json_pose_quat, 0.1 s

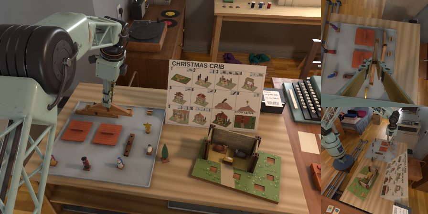R 994 96 155, 1 23 -97, 100 -3 0, 17. Base. Camera 185 -286 888, 73 13 -67, 16 -99 -2
{"arm": {"position": [0.994, 0.096, 0.155], "rotation": [0.078, -0.711, -0.694, -0.083], "gripper": 0.017}, "base": [0.000, 0.000, 0.000]}

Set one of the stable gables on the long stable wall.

{"arm": {"position": [0.985, 0.040, 0.170], "rotation": [0.075, -0.719, -0.686, -0.077], "gripper": 0.000}}
